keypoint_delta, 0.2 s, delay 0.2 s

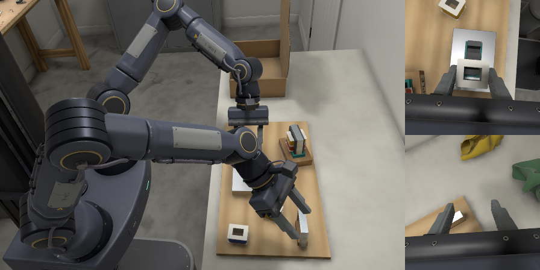R 138 686 440, 56 76 -33, -51 0 -86, 60. L 56 747 730, -3 88 -47, -100 1 9, 49. Camera 850, -7 68 73, 99 11 0

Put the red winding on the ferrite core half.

L490519484525489476498481478
